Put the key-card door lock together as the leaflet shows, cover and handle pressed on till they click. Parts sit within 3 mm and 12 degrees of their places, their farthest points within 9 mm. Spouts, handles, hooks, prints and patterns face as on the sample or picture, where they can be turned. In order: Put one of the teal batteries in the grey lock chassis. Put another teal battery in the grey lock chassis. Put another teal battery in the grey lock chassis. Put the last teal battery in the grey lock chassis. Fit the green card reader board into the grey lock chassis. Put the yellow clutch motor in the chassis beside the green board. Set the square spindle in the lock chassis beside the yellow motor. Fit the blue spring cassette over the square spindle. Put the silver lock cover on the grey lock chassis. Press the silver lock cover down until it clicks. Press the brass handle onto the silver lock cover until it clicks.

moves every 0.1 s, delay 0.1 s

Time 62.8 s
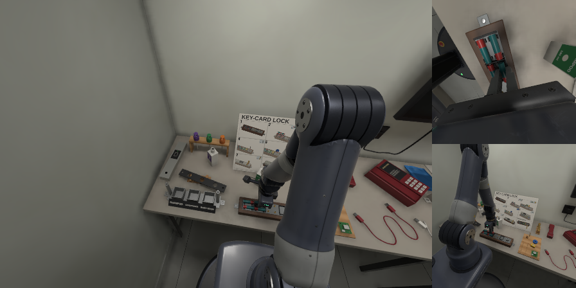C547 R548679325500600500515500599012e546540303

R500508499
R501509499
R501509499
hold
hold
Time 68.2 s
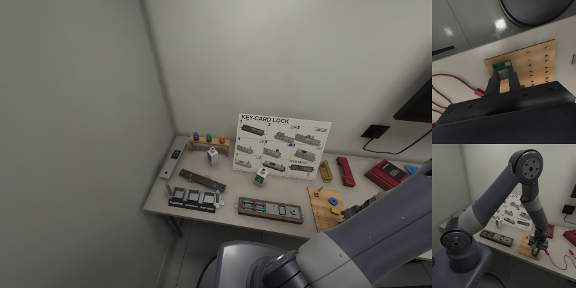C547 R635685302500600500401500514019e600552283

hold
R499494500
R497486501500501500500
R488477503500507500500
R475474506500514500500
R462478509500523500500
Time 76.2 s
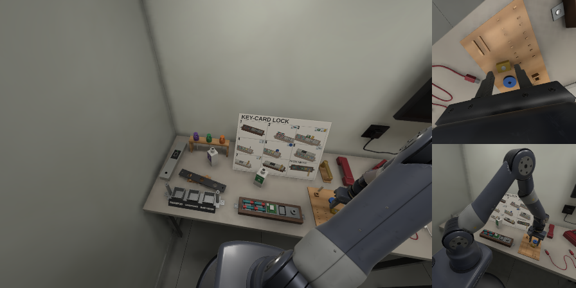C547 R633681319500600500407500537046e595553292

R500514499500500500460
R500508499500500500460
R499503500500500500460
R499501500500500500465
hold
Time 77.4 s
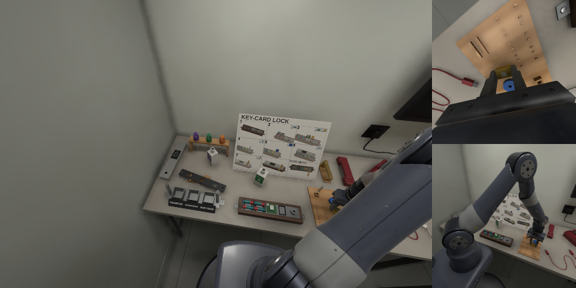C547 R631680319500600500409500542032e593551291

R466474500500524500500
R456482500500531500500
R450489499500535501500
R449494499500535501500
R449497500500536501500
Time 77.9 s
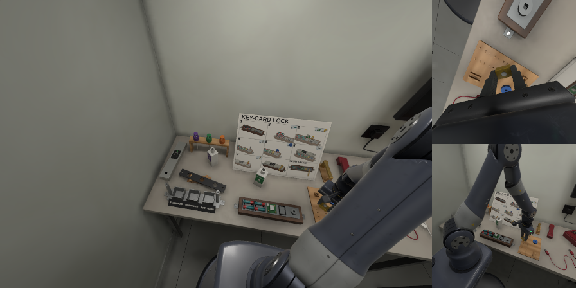C547 R608671319501600500446501584032e578540289

R448499500500536501500
R449501499500535501500
R450502499501534501500
R453504499501528500500
R457507499500520500500
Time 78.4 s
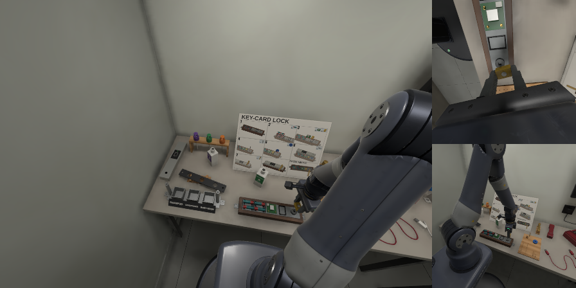C547 R581672318501600500505500600032e564536291

R470508500500511501500
R483508500
R494505500
R499502500
hold
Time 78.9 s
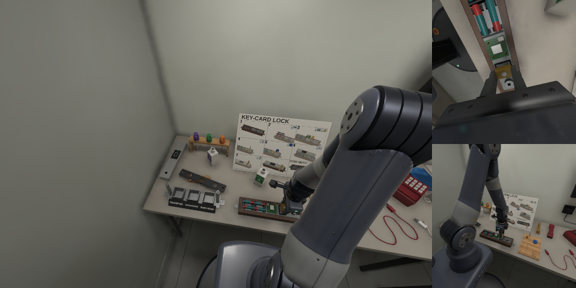C547 R572675318500600500514500599032e561537294

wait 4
R501500499
hold
hold
hold
R499503499
R499507499
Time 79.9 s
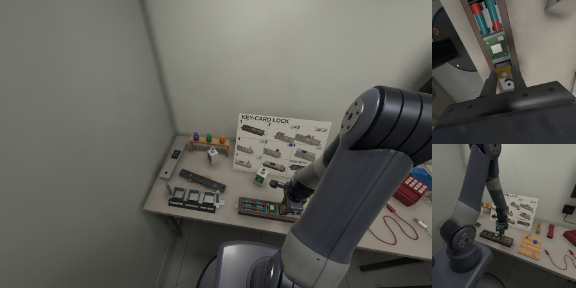C547 R572676318500600500514500599032e562537295

R499508500
R500507500
R500506500
R500504499
R500502499
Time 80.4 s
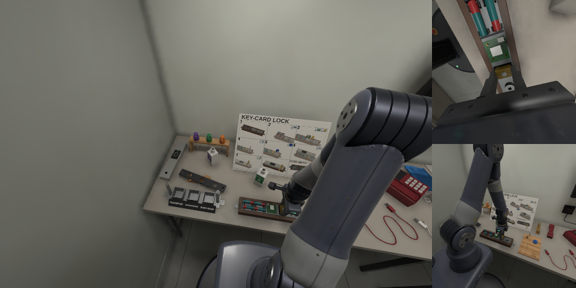C547 R572680318500600500514500599032e563540298

hold
hold
R500500500
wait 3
R500500499500500500510
R500500499500500500507
hold
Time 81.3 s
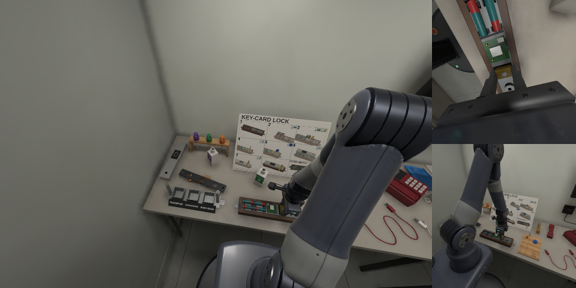C547 R572680318500600500514500599039e563540299

hold
R500497500
R500492500
R503485501
R509478503
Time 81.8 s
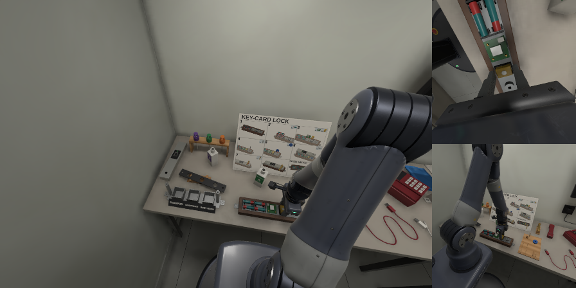C547 R573675319500600500514500599039e562538295

R518476508500500500484
R532480516
R542488521
R546494522500501500500
R547497522
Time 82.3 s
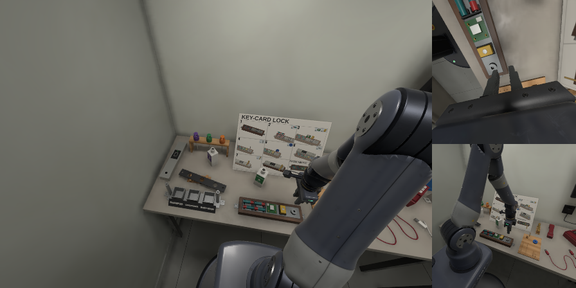C547 R590667327500600500515500599023e567537291

R546499522
R546500522
R547501523
R545503522
R541506519
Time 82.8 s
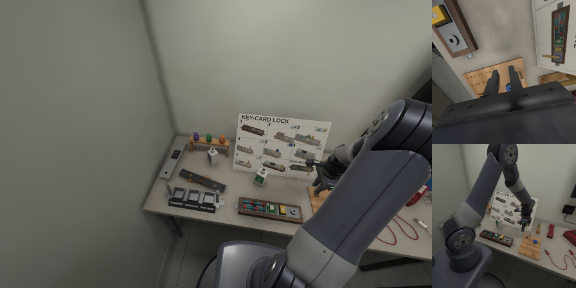C547 R617668341500600499515501599023e580546298

R533507515
R521508510
R511507505501501499500
R504504502
R500501500
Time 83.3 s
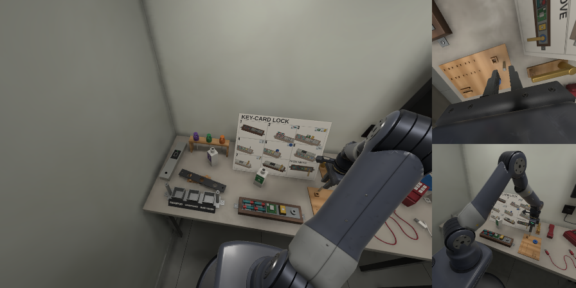C547 R626672345500600500516500599023e586553301

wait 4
R499499499
hold
hold
R500502499500503500500
R501506499500505500500
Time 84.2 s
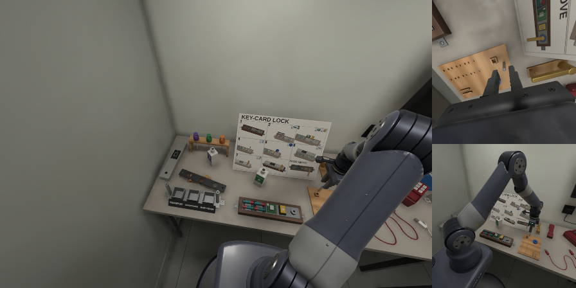C547 R626672345500600500517500599023e586553301

R502512499500504500500
R502517499500503500500
R501517499
R499514499500500500477
R499508499
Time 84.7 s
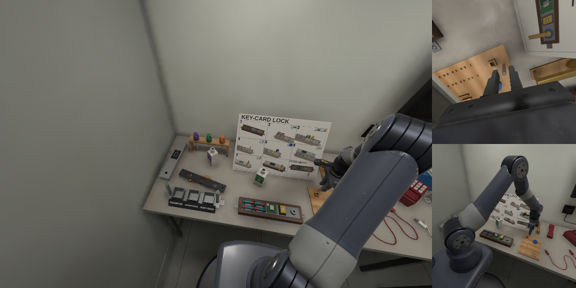C547 R626679345500600500522500597023e589558304

R500503499
R500500500
hold
hold
hold
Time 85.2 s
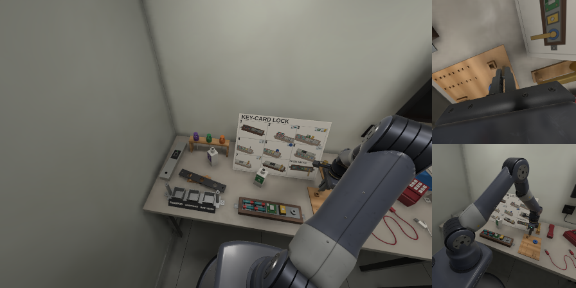C547 R626681345500600500522500598006e590558305

R500493499
R500484499
R500475499
R496470497
R477473485500499500500
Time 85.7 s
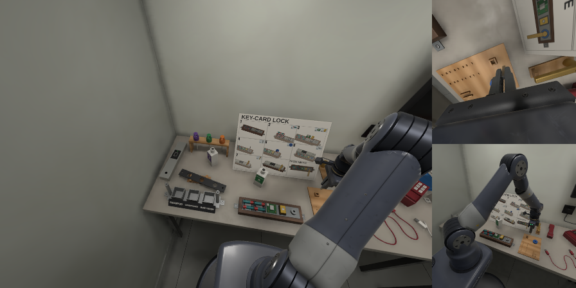C547 R626671344500600500522500598006e586552301

R458480473500497500500
R450487467500497500500
R453494468499497501500
R453498468499497501500
R453501468500498500500
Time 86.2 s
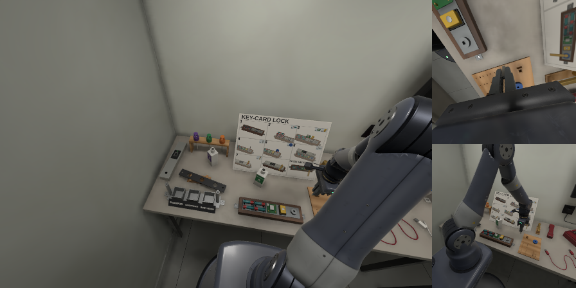C547 R601666328500600500517500599006e572538290

R457503471500498500500
R461506474
R474509482500499501500
R485509490
R494506496
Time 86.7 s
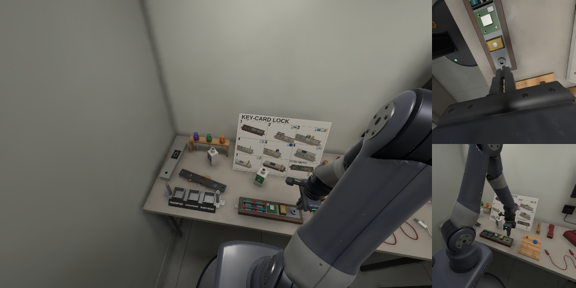C547 R584669317500600500514500599006e565534287

hold
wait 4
R501500500
hold
hold
hold
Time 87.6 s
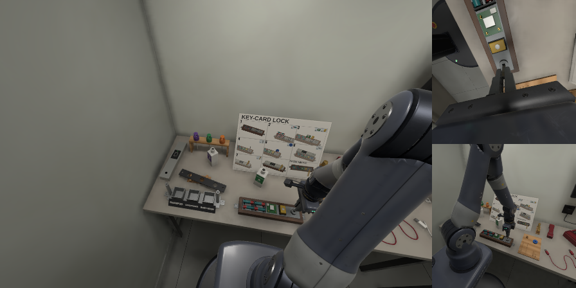C547 R584670317500600500514500599006e565535288

R499503500
R499506499
R499507499
R500506499
R500506500
R500505500
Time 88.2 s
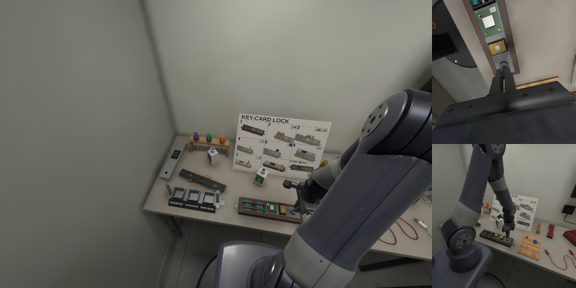C547 R584674316500600500514500599006e567537291

R500505500
R500504499
hold
hold
R500500500
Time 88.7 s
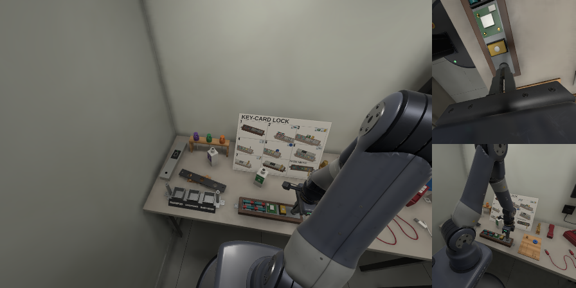C547 R584675317500600500514500599006e568538292

hold
hold
hold
R500500499500500500513
hold
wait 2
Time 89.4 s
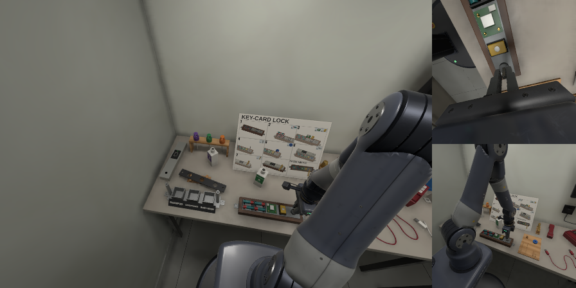C547 R584675316500600500514500599019e568538292

R500497500
R500492500
R500486500
R500480500
R507477502
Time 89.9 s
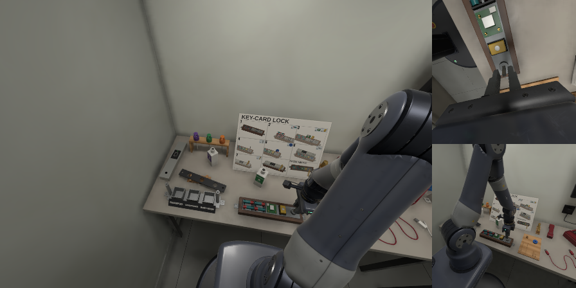C547 R584671316500600500514500599019e565534287

R523481506500498500500
R538488510500496500530
R546494512500494500500
R548497513500493500500
R549499513500493499500
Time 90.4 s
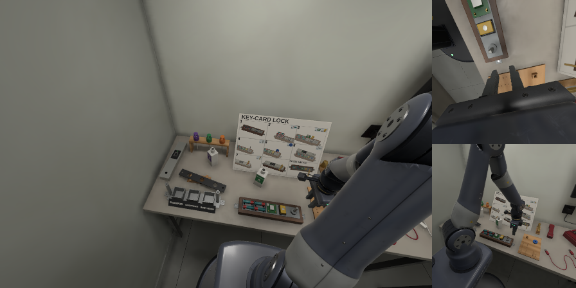C547 R601663321500600500508500600035e572536286

R549501513500494499500
R548504512500494500500
R546510512500493500500
R543517512500493499500
R538525510500494499500
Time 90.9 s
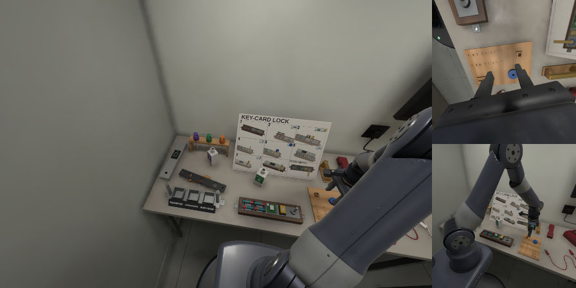C547 R629668329500600500494500600049e587547292

R527531507500496499500
R516531504
R506523502501499499500
R501513500
R500505499500500500500
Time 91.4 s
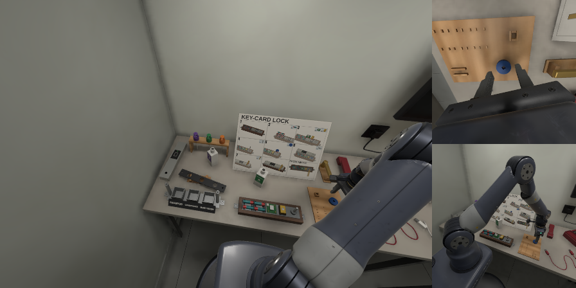C547 R637680332500600500489500599049e596557297

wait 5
R499499499
hold
R499499500
R499499500
hold
hold
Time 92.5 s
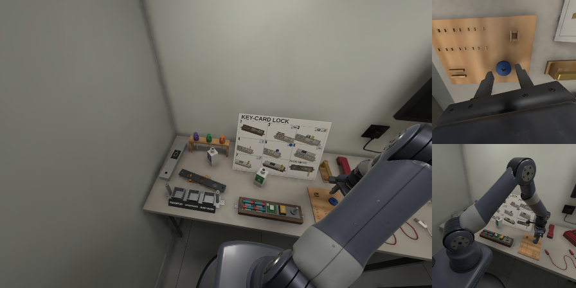C547 R637681331500600500489500599049e596558297

R501503499
R502508498
R501512498
R500513499500500500460
R499510499500500500460
R500505500500500500460
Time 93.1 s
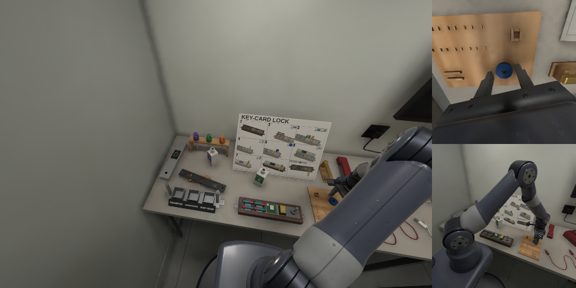C547 R637686331500600500489500599045e598561299

R499501500500500500460
hold
R499500499
hold
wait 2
R500493499
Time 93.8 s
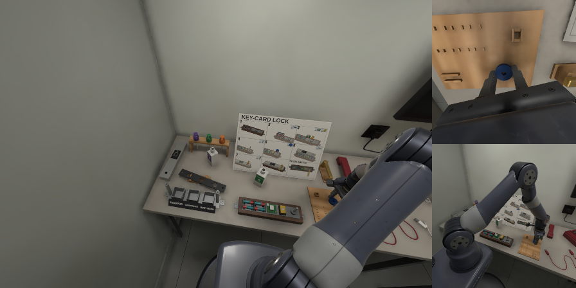C547 R637687331500600500489500599035e598561299

R499484499500499500500
R496471499500494499500
R491460498500487500500
R481458495500480500500
R470462492500475500500
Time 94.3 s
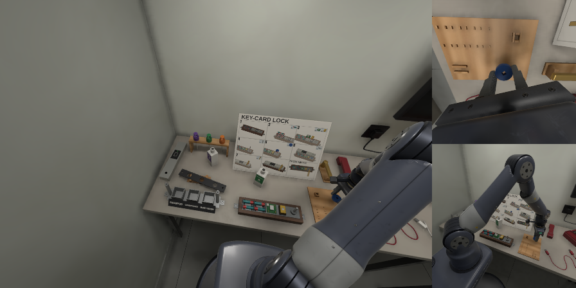C547 R635673330500600500476500597035e590550293

R459471489500472500500
R454481487500473500500
R450489486500472500500
R449495486499472501500
R449499486499473501500
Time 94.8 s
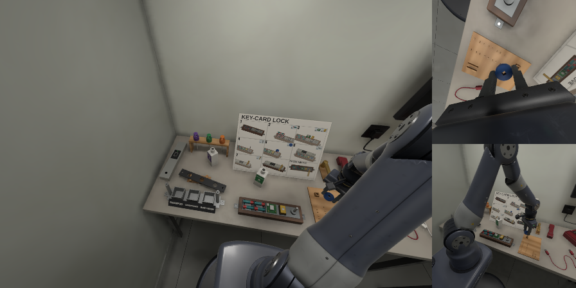C547 R609662323501600500427501569035e573537286

R450502486500474500500
R452504487500478500500
R458506488500484501500
R470509491500492501500
R483509495
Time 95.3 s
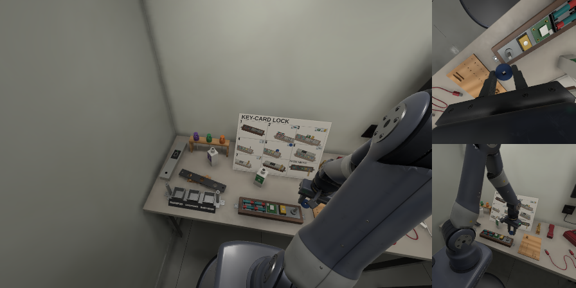C547 R587664317501600500408501540035e563532284

R493506498500500500500
hold
hold
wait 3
R501500500
hold
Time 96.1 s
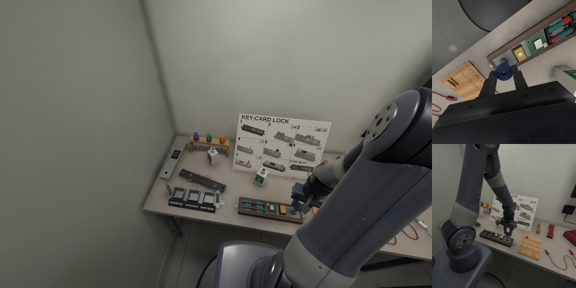C547 R584667316501600500408501540035e563533285

hold
hold
R500503500
R500507500500499500500
R500508499
R500508499
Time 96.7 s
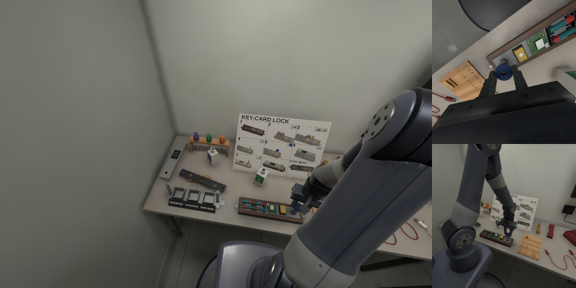C547 R584669316501600500408501539035e564534287

R500510499
R500513500
R500515500
R500515500
R500512499
